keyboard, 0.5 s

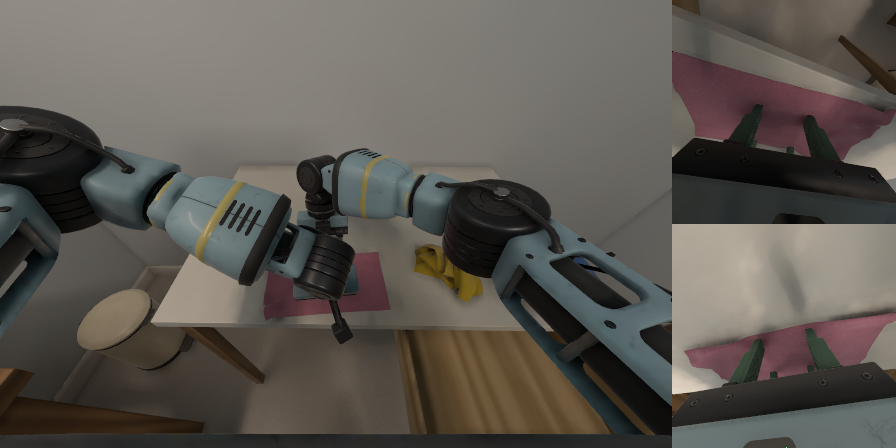R -27 457 328, 4 94 -33, 99 0 11, 58. L -22 456 237, -3 95 32, -99 0 -11, 58. Base. Head 0 46. Camera 1293, 0 72 70, 100 0 0

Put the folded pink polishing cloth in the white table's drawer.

R> f3 s1 x1 L> a1 f4 w1
